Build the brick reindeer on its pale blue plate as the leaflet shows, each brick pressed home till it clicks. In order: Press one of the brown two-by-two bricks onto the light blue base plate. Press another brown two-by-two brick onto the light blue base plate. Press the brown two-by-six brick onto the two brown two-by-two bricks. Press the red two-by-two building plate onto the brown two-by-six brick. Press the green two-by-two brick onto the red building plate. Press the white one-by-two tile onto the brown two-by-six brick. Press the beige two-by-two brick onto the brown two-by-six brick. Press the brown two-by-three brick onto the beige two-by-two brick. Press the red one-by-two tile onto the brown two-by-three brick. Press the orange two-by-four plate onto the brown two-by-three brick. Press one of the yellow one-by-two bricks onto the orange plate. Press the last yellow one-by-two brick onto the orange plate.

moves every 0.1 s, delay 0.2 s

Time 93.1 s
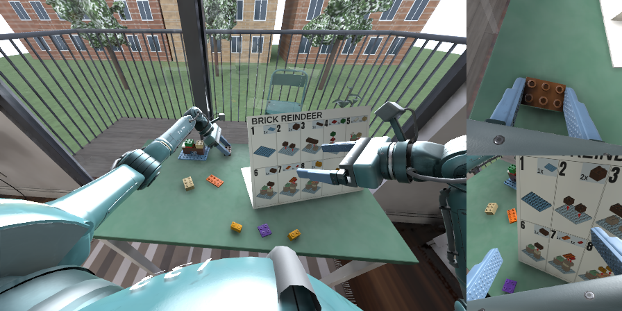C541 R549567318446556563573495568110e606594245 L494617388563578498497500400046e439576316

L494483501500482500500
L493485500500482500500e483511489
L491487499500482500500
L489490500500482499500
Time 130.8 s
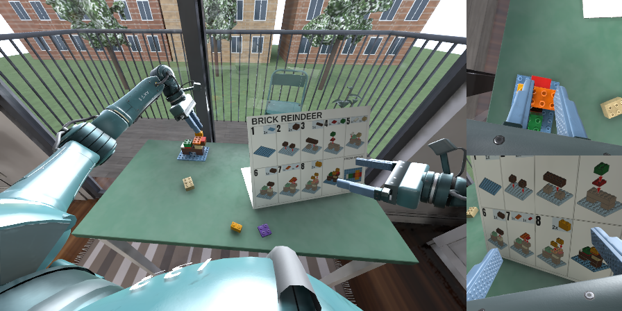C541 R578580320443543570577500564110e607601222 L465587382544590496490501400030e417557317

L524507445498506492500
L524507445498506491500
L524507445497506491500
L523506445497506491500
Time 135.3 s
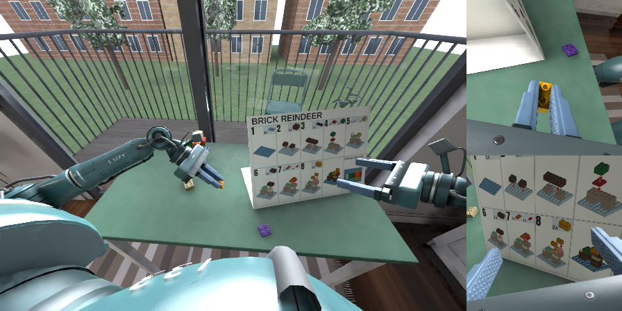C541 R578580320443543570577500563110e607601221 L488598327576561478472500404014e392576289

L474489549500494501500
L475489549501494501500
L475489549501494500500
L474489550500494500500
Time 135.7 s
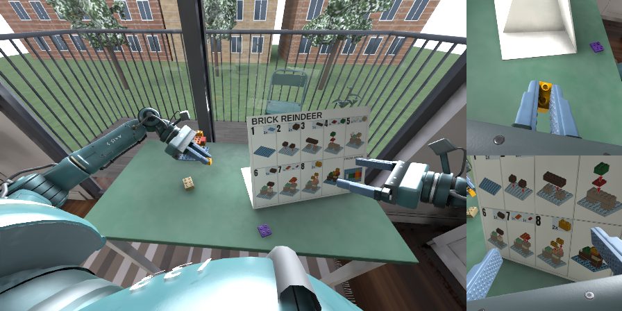C541 R578580320443543570577500563110e607601221 L477593348577561485481499402014e394573294

L475490549500494500500
L477495549501495501500
L481502545501496501500
L491510530500497501500
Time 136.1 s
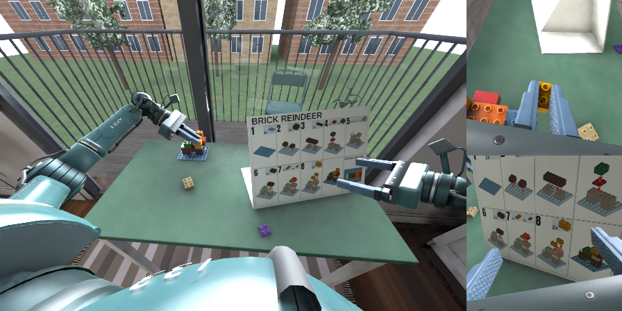C541 R578580320443543570577500563110e607601221 L466588369579561491489500401014e400570302

L500514513
L503512504
L502507501501499500500
hold
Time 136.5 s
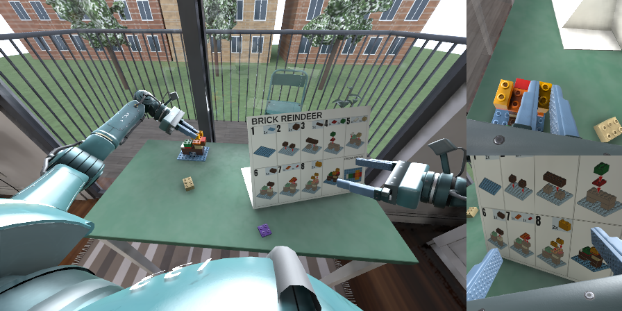C541 R578580320443543570577500563110e607601221 L462592379579562494492500400014e409568309

hold
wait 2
L499501499
L498502499
L499503499
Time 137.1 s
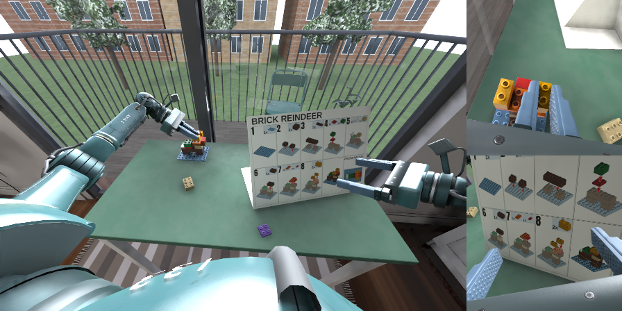C541 R578580320443543570577500564110e607601222 L463593380579561495493500400014e409569309

L500504500
L500504500
L500504500
hold
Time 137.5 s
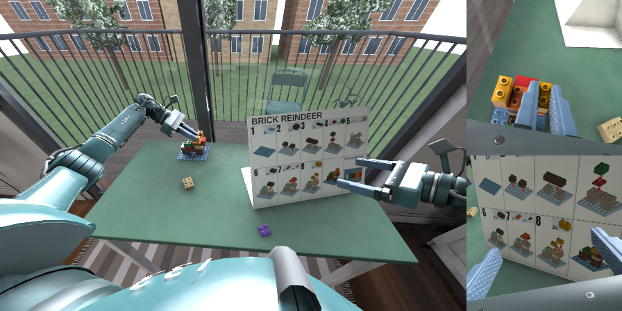C541 R578580320443543570577500564110e607601222 L462594379579561495493500400014e408569308

L500502500500500501500
hold
hold
hold
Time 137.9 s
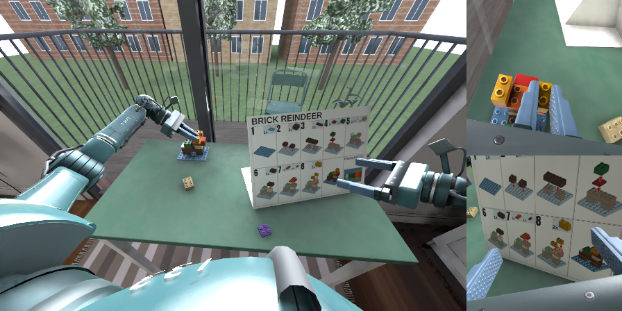C541 R578580320443543570577500564110e607601222 L462595379579561495493501400014e408569308

L500501500
L500501499
L500501498
L501501499
L501501502
L500501502
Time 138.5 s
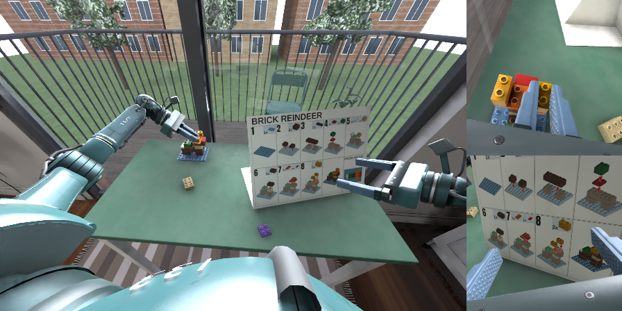C541 R578580320443543570577500564110e607601222 L462595379578562495493501400014e408570308

L498501501
L497501499
L498501498
L500502499
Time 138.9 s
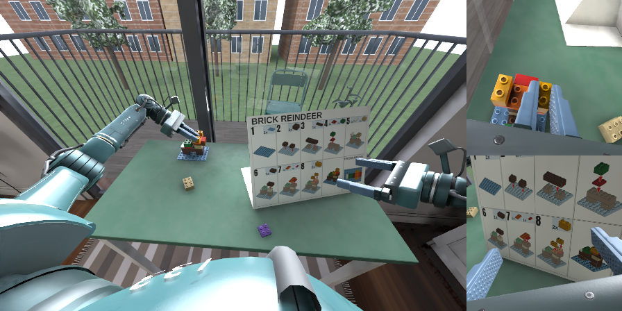C541 R578580320443543570577500564110e606601222 L462595379578562495493501400014e408569309

L502502501
L502503501
L501504501
L501506501
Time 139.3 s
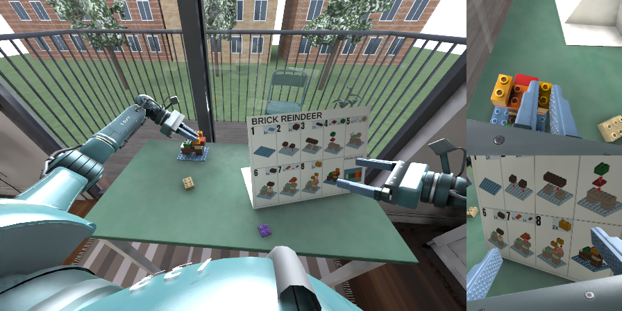C541 R578580320443543570577500564110e607601222 L462595379578562495493500400014e408569308

L501506501
hold
L500505501499500501500
hold
hold
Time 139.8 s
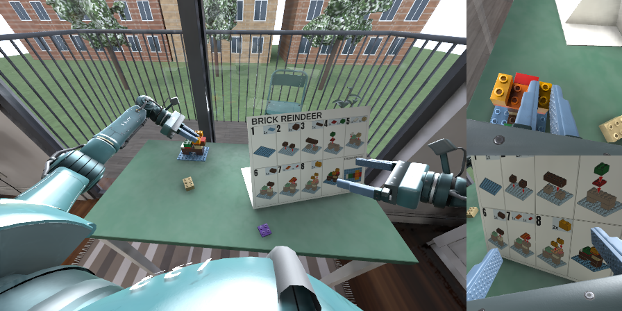C541 R578580320443543570577500564110e606601222 L462596379579561495493501400014e408570309

L501503500
L501502501500500501510
L501501501
hold
L500501500
hold
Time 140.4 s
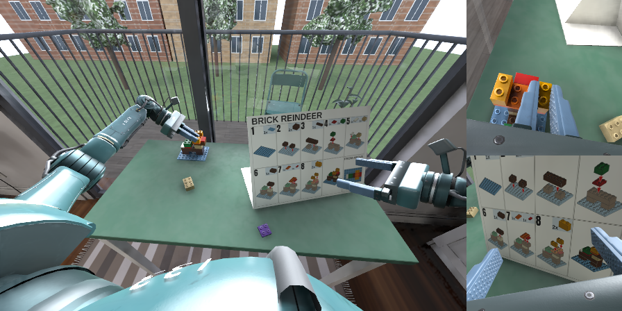C541 R578580320443543570577500564110e606601222 L462596380578562494493500400014e409569309

hold
L500498500
L499490500
L496481499500500500540
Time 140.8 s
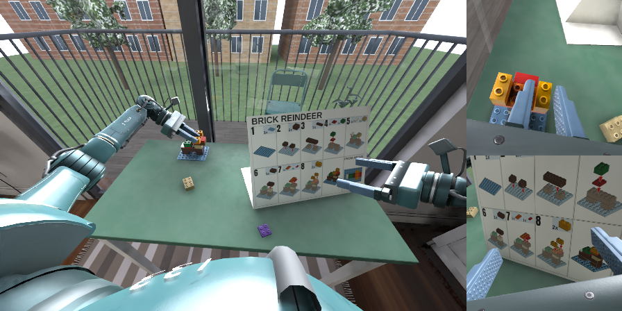C541 R578580320443543570577500564110e607601222 L462596379578562494493500400024e409569309

L489469494500500499540
L481463487500500498540
L473468478500500498538
L468477471499500498500
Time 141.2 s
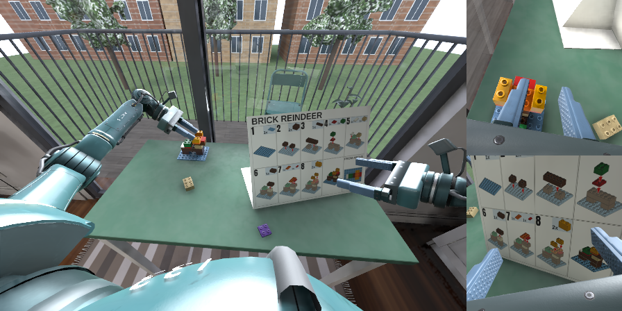C541 R578580320443543570577500564110e606601221 L460589378578562494493500400042e406567308

L465483468499500498500
L465485467499500498500
L466487467500500498500
L469491469500501498500
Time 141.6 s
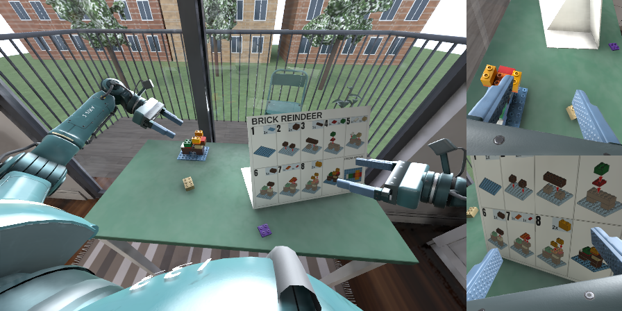C541 R578580320443543570577500564110e607601221 L445576365580559495493500400080e389562295

L480499478
L493507488499500499500
L499508495
L500505498
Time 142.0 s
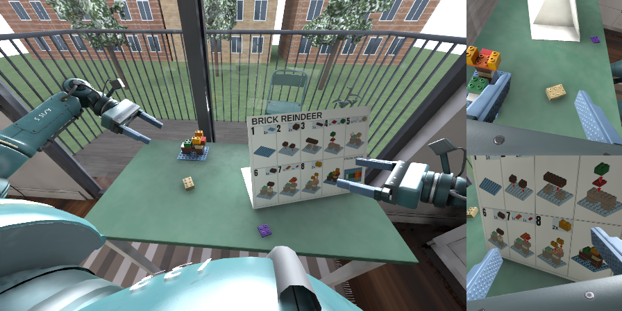C541 R578580320443543570577500564110e607601222 L435574355581558495493501400080e381558285

hold
hold
hold
hold
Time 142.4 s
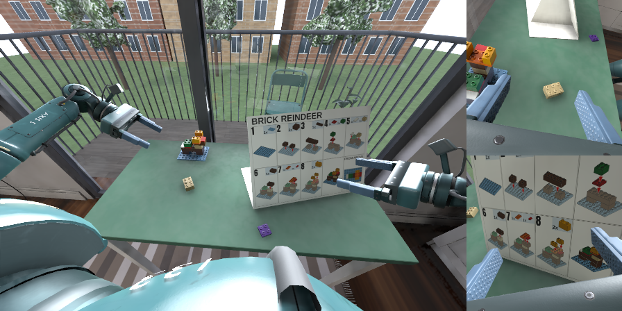C541 R578580320443543570577500564110e607601222 L435576353582558494493500400080e380557283

hold
hold
hold
hold
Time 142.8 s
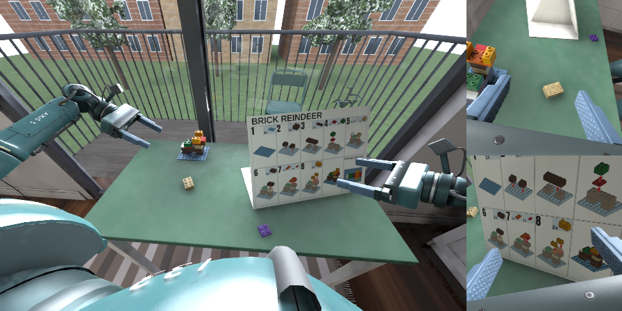C541 R578580320443543570577500564110e607601222 L435576353582558494493500400080e380557283

hold
hold
hold
hold
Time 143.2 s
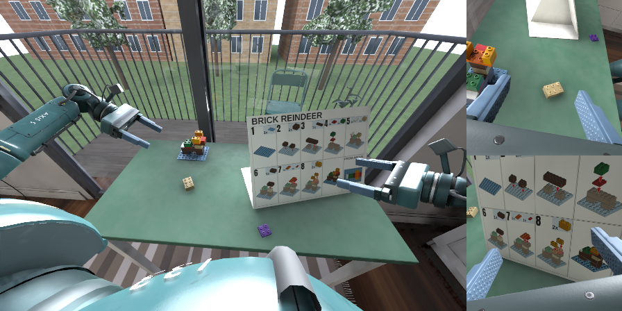C541 R578580320443543570577500564110e607601222 L435576353582558494493500400080e380557283

done
